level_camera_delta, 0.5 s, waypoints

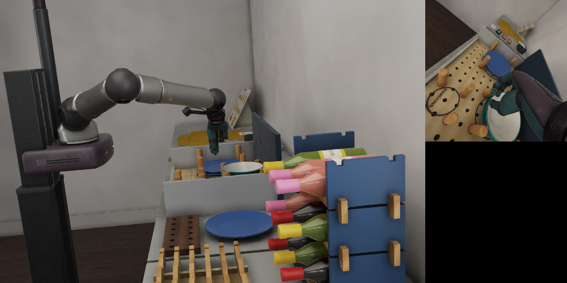R -21 357 1651, 0 100 3, -1 -3 100, 12, tips 15 34 124, 24 62 125, 6 61 125, -10 40 63, -22 40 57. Base. Camera 556, -2 19 98, 100 8 0

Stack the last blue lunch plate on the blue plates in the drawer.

R503499430489573503509t500495500i500504500m499504500r500500502l501499503
